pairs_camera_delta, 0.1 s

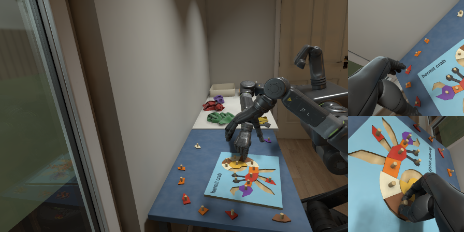R 388 222 1164, 11 92 38, -56 38 -74, 0, tips 15 37 124, 16 58 125, 7 45 63, -10 42 56, -22 42 51. L 272 83 816, 11 95 30, 89 4 -46, 96, tips 15 12 123, 21 -106 124, 4 -106 125, -13 -107 122, -28 -104 102. Base. Camera 639, -11 -95 -30

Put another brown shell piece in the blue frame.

R: position x=+1 y=+3 z=+5 rotation rx=-5.5 ry=+0.2 rz=+1.4 thumb thumb_x=+1 thumb_y=+14 thumb_z=-5 index index_x=+2 index_y=-13 index_z=-5 ring ring_x=+0 ring_y=+0 ring_z=+0 little little_x=+0 little_y=+0 little_z=+0 | L: position x=+0 y=-1 z=+1 rotation rx=+0.1 ry=+0.0 rz=+0.0 | base forward=+0 left=+0 turn_left=+0.0
